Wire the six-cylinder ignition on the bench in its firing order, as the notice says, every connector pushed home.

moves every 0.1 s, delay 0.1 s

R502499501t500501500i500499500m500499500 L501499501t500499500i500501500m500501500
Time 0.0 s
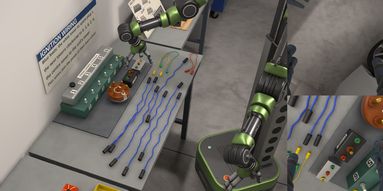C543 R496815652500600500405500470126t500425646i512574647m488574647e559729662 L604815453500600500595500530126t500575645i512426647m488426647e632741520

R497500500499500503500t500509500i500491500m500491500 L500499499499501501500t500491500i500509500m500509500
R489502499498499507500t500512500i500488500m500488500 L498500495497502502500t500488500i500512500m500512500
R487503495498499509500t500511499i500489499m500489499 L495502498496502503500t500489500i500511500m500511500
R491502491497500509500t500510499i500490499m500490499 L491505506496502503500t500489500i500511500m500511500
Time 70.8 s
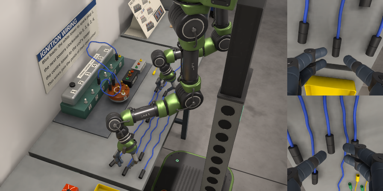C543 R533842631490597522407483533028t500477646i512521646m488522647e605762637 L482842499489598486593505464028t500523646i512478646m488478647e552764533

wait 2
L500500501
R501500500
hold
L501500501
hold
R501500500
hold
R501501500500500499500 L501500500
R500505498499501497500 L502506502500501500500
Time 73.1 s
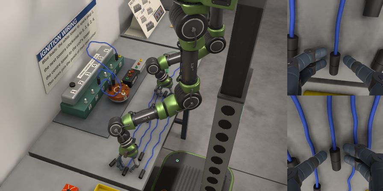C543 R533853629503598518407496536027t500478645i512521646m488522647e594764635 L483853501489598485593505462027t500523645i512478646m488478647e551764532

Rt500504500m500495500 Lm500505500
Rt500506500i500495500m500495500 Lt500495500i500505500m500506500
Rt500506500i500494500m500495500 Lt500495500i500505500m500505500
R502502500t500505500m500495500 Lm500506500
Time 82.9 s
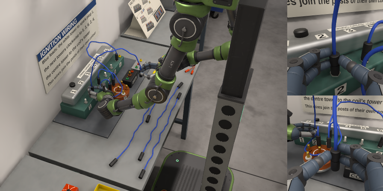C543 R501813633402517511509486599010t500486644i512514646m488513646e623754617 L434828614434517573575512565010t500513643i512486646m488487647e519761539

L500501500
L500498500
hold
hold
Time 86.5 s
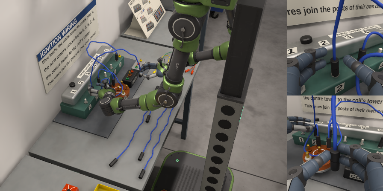C543 R500814634402518511509486599011t500485645i512513645m488513646e623754617 L438820610434520573575512565028t500523646i512478646m488478646e532764534

L533489463t500500499
R499500499 L535490461501500501500
R491502498499499500500 L537493458504501503500
R482504496498497500500 L539496454509502506500
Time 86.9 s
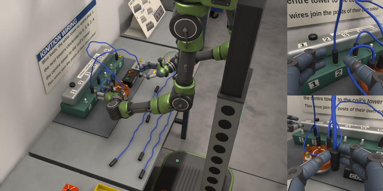C543 R500814633402518511509486599011t500485645i512513645m488513646e623755617 L448816598434520573575512565028t500523645i512478646m488478646e546765530

R471505497497497500500 L540499451514501509500
R462506499 L540501451517499511500
R457506500498499499500 L538501453519496511500
R456506501499499499500 L536501456520494511500
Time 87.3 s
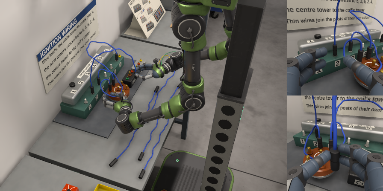C543 R492815633402518508506489599011t500485645i512513645m488513646e618758622 L460815583435506575576510565028t500523645i512478646m488478646e556764531

R456506502 L532501461519492510500
R460505502 L528501467517492509500
R470506502 L521500475514493507500
R481507501 L515500482510495505500
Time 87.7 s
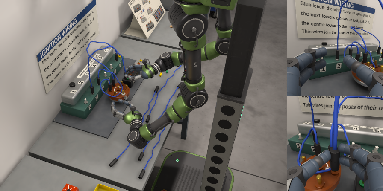C543 R478817633402518507506490599011t500485645i512513645m488513646e606762628 L471815570430483570570504571028t500523645i512478646m488478646e557764535

L509499489506497503500
R497503500
hold
L501500500
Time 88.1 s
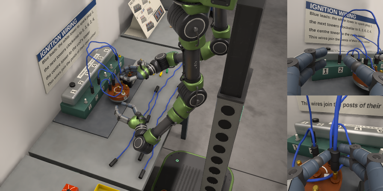C543 R473819634402519507505490599011t500485645i512513645m488513646e601763629 L474815565428474564567500575028t500523645i512478646m488478646e556764536

hold
hold
hold
hold
hold
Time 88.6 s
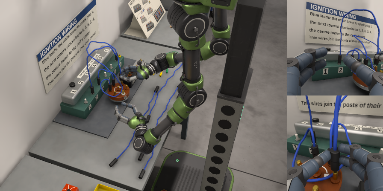C543 R473819633402519507505490599011t500485645i512513645m488513646e601763629 L474815565428474564567500575028t500523645i512478646m488478646e556764536

R502503500499500500500
R502507501499500499500
R502509501
R501509500499501499500
R501508500
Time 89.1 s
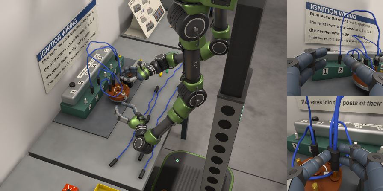C543 R474821634402519507505490599011t500485645i512513645m488513646e600763629 L475815565428474564567500575028t500523645i512478646m488478646e556764536

R501507499
R501507500500500500500
R501508500
R501510501
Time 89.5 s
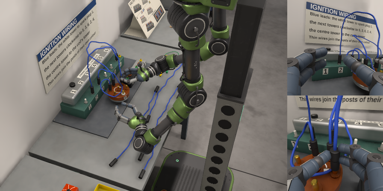C543 R474824634402520508506491599011t500485645i512514645m488513646e599763630 L474815565428474564567500575028t500523645i512478646m488478646e556764536

R501511500t500523489i500484493m500482492
R501512500t500521490i500485494m500483493
R502513500t500524488i500482493m500481492
R502515500t500526486i500480491m500479490
